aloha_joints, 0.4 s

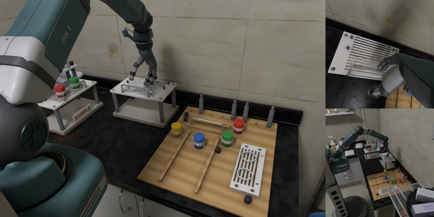R joints 2 49 73 55 39, 654 16 203, -42 39 -82, 63 -52 -57, 64, tips 15 8 124, 24 86 125, 6 87 125. Torso joints 712. Base. Camera -147 -313 601, 81 24 -53, 25 -97 -6
[0.029, 0.858, 1.277, 0.964, 0.675, 0.67, 0.015, 0.008, 0.124, 0.024, 0.086, 0.125, 0.006, 0.087, 0.125, 0.712, 0.000, 0.000, 0.000]

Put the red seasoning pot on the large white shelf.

[0.193, 0.800, 1.431, 0.720, 0.477, 0.67, 0.016, 0.008, 0.124, 0.024, 0.086, 0.125, 0.006, 0.087, 0.125, 0.712, 0.000, 0.000, 0.000]
